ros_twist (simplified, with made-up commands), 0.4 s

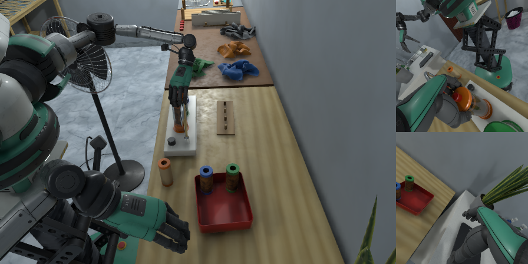R 422 -251 304, 0 0 -100, 100 0 0, 96, tips 15 -12 123, 21 106 124, 4 106 125, -13 107 122, -28 104 102. L 425 379 186, -1 0 -100, 38 92 0, 49, tips 14 -16 124, 21 -81 125, 4 -79 125, -13 -76 121, -28 -77 109. Base. Camera 532 -521 806, -3 75 -66, 100 0 -4

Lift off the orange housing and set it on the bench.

right_twist: {linear: {x: 0.000, y: 0.000, z: 0.000}, angular: {x: 0.00, y: 0.00, z: 0.00}}
right_gripper: {position: 0.096}
right_thumb: {thumb_x: 0.000, thumb_y: 0.000, thumb_z: 0.000}
right_index: {index_x: 0.000, index_y: 0.000, index_z: 0.000}
right_middle: {middle_x: 0.000, middle_y: 0.000, middle_z: 0.000}
right_ring: {ring_x: 0.000, ring_y: 0.000, ring_z: 0.000}
right_little: {little_x: 0.000, little_y: 0.000, little_z: 0.000}
left_twist: {linear: {x: 0.000, y: -0.001, z: -0.001}, angular: {x: 0.03, y: 0.00, z: 2.02}}
left_gripper: {position: 0.034}
left_thumb: {thumb_x: -0.008, thumb_y: 0.071, thumb_z: 0.045}
left_index: {index_x: 0.002, index_y: -0.043, index_z: 0.018}
left_middle: {middle_x: 0.000, middle_y: -0.020, middle_z: 0.008}
left_ring: {ring_x: 0.000, ring_y: 0.003, ring_z: 0.000}
left_little: {little_x: 0.000, little_y: 0.003, little_z: 0.000}
cmd_vel: {linear: {x: 0.000, y: 0.000}, angular: {z: 0.000}}
